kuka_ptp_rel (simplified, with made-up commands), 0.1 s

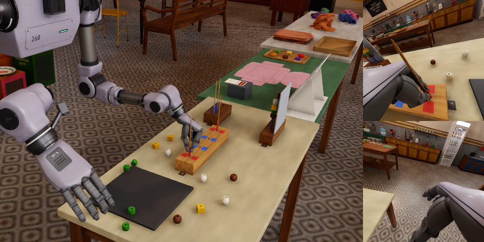R joints 18 40 108 46 -82 35, 550 -401 334, 4 37 -93, 97 -23 -6, 96, tips 15 -12 123, 26 105 124, 5 106 125, -16 106 122, -40 102 103. L joints -5 4 100 -3 -58 37, 466 299 84, 10 -24 -96, -87 -49 3, 0, tips 15 -36 125, 21 -50 125, 5 -44 65, -12 -42 57, -28 -39 52. Torso joints 590. Base. Camera 1034 -967 857, -40 81 -43, 89 46 6

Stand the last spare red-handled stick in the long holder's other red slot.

L: GRIP(0.3)
